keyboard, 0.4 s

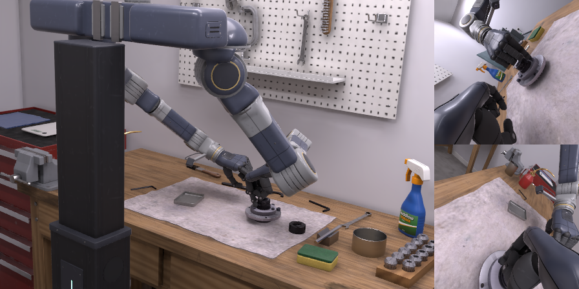R 146 616 1629, 0 100 0, -83 0 55, 0, tips 21 44 80, 18 46 124, 6 43 74, -10 40 66, -22 39 60. L 125 620 1788, 52 86 -1, -67 41 62, 8, tips 17 -31 106, 18 -64 107, 7 -44 74, -10 -40 66, -21 -39 59. Base. Camera 677, 1 26 97, 100 -4 0

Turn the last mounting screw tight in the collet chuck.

R> a1 s1 e48 index 0 2 0
